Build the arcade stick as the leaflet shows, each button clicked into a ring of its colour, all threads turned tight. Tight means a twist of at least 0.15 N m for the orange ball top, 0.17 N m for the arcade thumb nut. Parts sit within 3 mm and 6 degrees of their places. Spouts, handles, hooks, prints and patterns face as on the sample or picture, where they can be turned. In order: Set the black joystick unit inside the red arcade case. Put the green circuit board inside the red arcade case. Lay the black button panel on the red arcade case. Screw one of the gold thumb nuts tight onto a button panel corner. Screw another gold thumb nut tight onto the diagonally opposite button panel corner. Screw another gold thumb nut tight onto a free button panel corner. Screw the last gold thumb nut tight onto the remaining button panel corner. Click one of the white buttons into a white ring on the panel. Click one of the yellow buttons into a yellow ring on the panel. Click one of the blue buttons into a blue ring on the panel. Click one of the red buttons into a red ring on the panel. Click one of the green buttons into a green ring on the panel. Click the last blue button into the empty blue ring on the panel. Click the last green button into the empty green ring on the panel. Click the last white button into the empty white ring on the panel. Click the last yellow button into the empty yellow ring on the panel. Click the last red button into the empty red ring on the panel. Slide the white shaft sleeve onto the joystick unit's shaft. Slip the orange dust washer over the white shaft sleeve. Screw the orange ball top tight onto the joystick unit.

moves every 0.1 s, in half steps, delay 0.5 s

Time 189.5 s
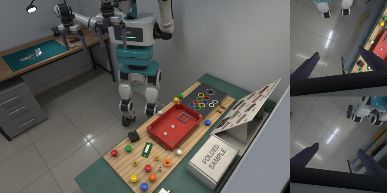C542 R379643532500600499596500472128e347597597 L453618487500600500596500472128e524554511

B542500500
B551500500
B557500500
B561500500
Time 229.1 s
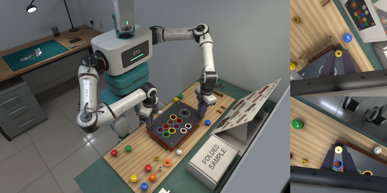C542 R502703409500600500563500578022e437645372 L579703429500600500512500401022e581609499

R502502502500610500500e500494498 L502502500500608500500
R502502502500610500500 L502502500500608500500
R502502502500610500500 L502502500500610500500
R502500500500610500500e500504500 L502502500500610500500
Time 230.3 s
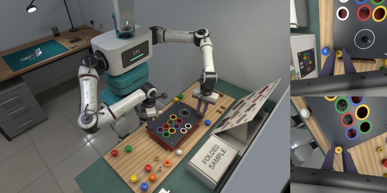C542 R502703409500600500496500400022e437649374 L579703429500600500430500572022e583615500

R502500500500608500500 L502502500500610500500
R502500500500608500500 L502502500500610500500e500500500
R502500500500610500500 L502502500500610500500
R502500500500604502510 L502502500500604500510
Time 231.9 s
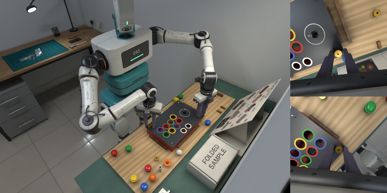C542 R502703409500600500400500508031e438649374 L579703429500600500574500567031e583618501

R500500500500392498500 L498500500498392500500
R500500500500390498500 L498500500498392500500
R500500500500390500500 L500498500500390500500
R500500500500390500500 L502500500500390500500e496486494
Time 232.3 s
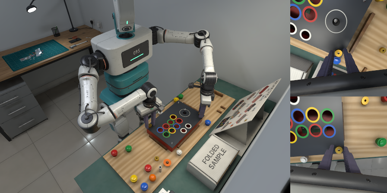C542 R502703410500600500435500424031e438645372 L579703429500600500489500599031e583616501

R500500500502390500500 L502500500500390500500
R500500500500390500500 L498500500500390500500
R500500500500392500500 L500500500500392500500
R500500502500392500500 L500500500500392500500
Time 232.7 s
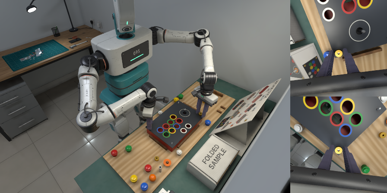C542 R502703409500600500502500400031e438643372 L579703429500600500426500567031e583615500

R500500500502390500500 L500500500500390500500
R500500500502390500500e500482496 L500500500500390500500e496486498
R500500500500390500500 L500500500500390500500
R500500500500390498500 L500500500500390500500
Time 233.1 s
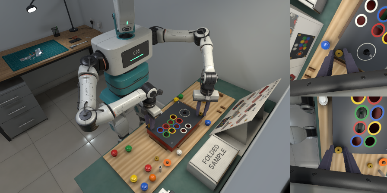C542 R502703409500600500575500434031e438640371 L579703429500600501400500490031e582612500

R498500500500392500500 L500500500500392500500
R500500500500392500500 L500500500500392500500
R500500500500390500500 L500500500500390498500
R500500500500390500500 L500500500500390500500e492480492
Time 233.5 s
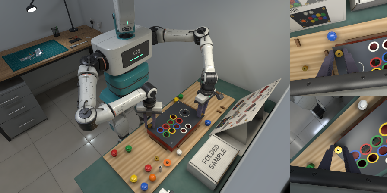C542 R502703409500600501599500511031e438637370 L579703429500600500440500420031e581610499

R500500500500390500500 L498500500500390500500
R500500500500396500483 L500500500500396500483
R500500498500424500500 L500500502500424500500
R500500500500456500500 L500500500500456500500
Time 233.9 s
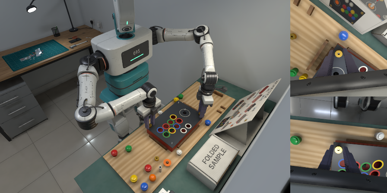C542 R502703410500600500559500581031e438635370 L579703429500600500519500402031e581608498

R500500500500480500500 L500500500500480500500
hold
hold
L500500498500500500500
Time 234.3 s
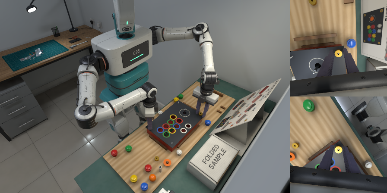C542 R502703410500600500484500599031e439633370 L579703429500600500583500444031e579604497

hold
hold
R500500500500514500500 L502500498500514500500
R500500500500532500500 L502500498500532500500
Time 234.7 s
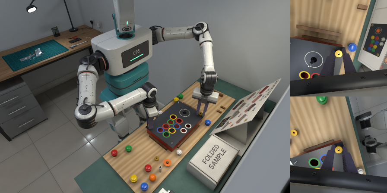C542 R502703409500600500471500596022e439633370 L579703429500600500590500456022e579604497

R500500500500564500500 L500500498500564500500
R500500500500594500500 L500500498500594500500
R500500500500606500500e498502500 L500500498500608500500
R500500500500608500500 L500500500500612500500
R500500500500608500500 L500500500500612500500
R500500500500610500500 L500500500500610500500
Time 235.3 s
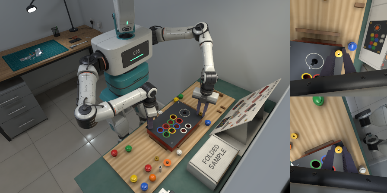C542 R502703409500600500489500599022e439634370 L579703429500600500581500441022e580605497

R500500502500610500500 L500500500500608500500
R500500502500610500500 L500500500500610500500
R502500502500610500500 L500500500500610500500e502506502
R502498502500610500500 L500500502500610500500
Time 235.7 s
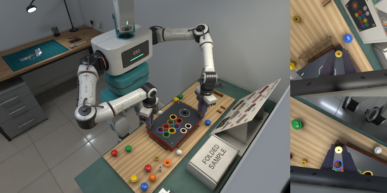C542 R502703409500600500571500571022e438635370 L579703429500600500503500400022e581609499

R502498502500608500500 L500500502500610500500
R502498502500608500500 L500500502500610500500
R502498502500610500500 L502500502500608500500
R502498502500610500500 L502500502500608500500
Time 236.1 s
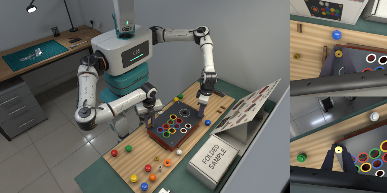C542 R502703409500600500600500505022e438638370 L579703428500600500435500424022e582611499

R502498500500610500500e500506502 L502500502500610500500e498504498
R502498500500610500500 L502500502500610500500
R502498500500610500500 L502500502500610500500
R502498500500610500500 L504500502500610498500
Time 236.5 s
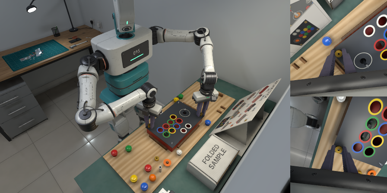C542 R502703409500600500571500430022e437641371 L579703428500600500400500496022e583614500

R502498500500608500500 L504500502500608498500
R502498500500608500500 L504500502500608500500
R502498500498610500500 L504500500500610500500
R502498500498610500500 L504498500500610498500e500498502
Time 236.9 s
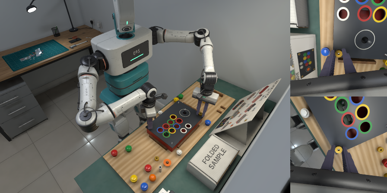C542 R502703409500600500496500400022e437643372 L578703428500600500430500571022e583615501

R502498500500610500500 L504498500500608498500
R502498500500610500500 L504498500500608498500
R502498500500610500500e500510504 L504498500500610500500
R502498500500604500510 L504498498500604500510
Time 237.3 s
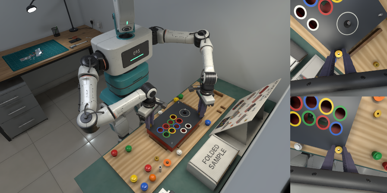C542 R502703410500600500424500435022e437647373 L578703429499600500505500600022e583617501

R502498500500576502509 L502498498498576498509
R502498500500542502500 L502498498498544498500
R502498500500508500500 L502498498500508500500
R502498500500476500500 L500502500500476500500
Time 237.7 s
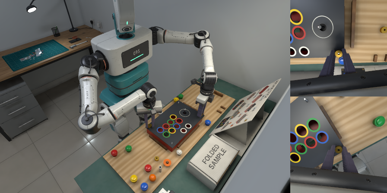C542 R502703410500600500401500513022e437650374 L579703429500600500577500563022e583618501

R498500500500436500500 L500502500500436500500
R498500500500406500500 L500500500500406500500e498488498
R498500500500394500500 L498500500500394500500
R500502500500390500500 L498500500500390500500
